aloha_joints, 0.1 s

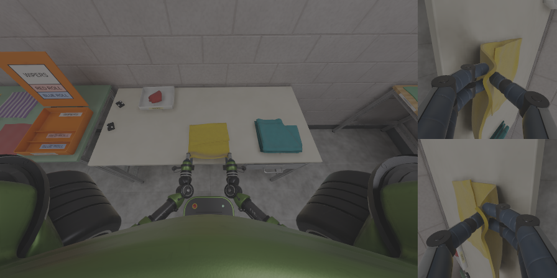R joints -40 -30 97 -115 -46 -57, 409 -126 883, 77 0 -64, -64 0 -77, 0, tips 0 -8 145, 12 2 147, -12 5 146. L joints -41 -30 97 -114 -46 -58, 409 124 883, 77 0 -64, 64 0 77, 0, tips 0 10 146, 12 -7 148, -12 -5 147. Torso joints 738. Base. Head 0 62. Camera 94 0 1725, 47 0 -88, 0 -100 0
[-0.718, -0.521, 1.701, -1.992, -0.805, -1.005, 0.00, 0.000, 0.010, 0.146, 0.012, -0.007, 0.148, -0.012, -0.005, 0.147, -0.706, -0.523, 1.700, -2.002, -0.797, -1.002, 0.00, 0.000, -0.008, 0.145, 0.012, 0.002, 0.147, -0.012, 0.005, 0.146, 0.738, 0.000, 0.000, 0.000, -0.001, 1.083]

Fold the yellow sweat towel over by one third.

[-0.617, -0.508, 1.807, -1.810, -0.645, -1.220, 0.00, 0.000, -0.024, 0.124, 0.012, 0.022, 0.131, -0.012, 0.021, 0.131, -0.603, -0.508, 1.808, -1.819, -0.624, -1.219, 0.00, 0.000, 0.025, 0.123, 0.012, -0.024, 0.130, -0.012, -0.020, 0.132, 0.738, 0.000, 0.000, 0.000, -0.002, 1.083]
